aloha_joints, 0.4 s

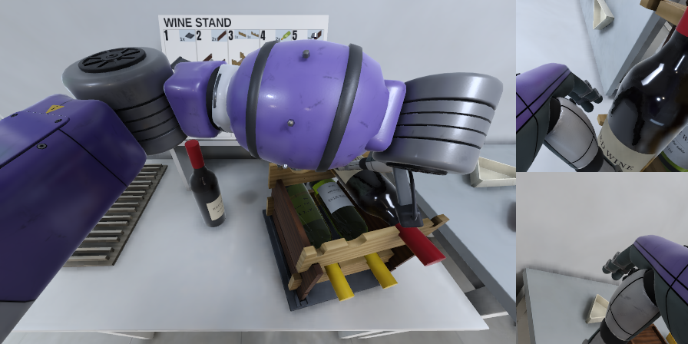R joints 118 102 -55 136 -119 90 -119, 387 -441 395, 32 -22 -92, 76 -52 39, 96, tips 15 -12 123, 21 106 124, 4 106 125, -13 107 122. L joints 125 -5 -88 103 46 -76 24, 446 -222 282, 65 15 -74, -22 97 0, 92, tips 15 6 125, 21 -103 125, 4 -99 126, -13 -99 122. Torso joints 425. Base. Head 0 43. Camera 171 0 512, 73 0 -68, 0 -100 0
[2.181, -0.089, -1.530, 1.801, 0.804, -1.327, 0.417, 0.96, 0.015, 0.006, 0.125, 0.021, -0.103, 0.125, 0.004, -0.099, 0.126, -0.013, -0.099, 0.122, 2.063, 1.779, -0.967, 2.378, -2.071, 1.570, -2.071, 1.00, 0.015, -0.012, 0.123, 0.021, 0.106, 0.124, 0.004, 0.106, 0.125, -0.013, 0.107, 0.122, 0.425, 0.000, 0.000, 0.000, 0.001, 0.751]

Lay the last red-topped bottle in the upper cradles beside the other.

[2.239, 0.081, -1.446, 1.924, 0.974, -1.301, 0.510, 1.00, 0.015, 0.013, 0.123, 0.021, -0.105, 0.124, 0.004, -0.107, 0.125, -0.013, -0.107, 0.122, 2.061, 1.778, -0.968, 2.379, -2.073, 1.570, -2.070, 1.00, 0.015, -0.012, 0.123, 0.021, 0.106, 0.124, 0.004, 0.106, 0.125, -0.013, 0.107, 0.122, 0.426, 0.000, 0.000, 0.000, 0.002, 0.751]
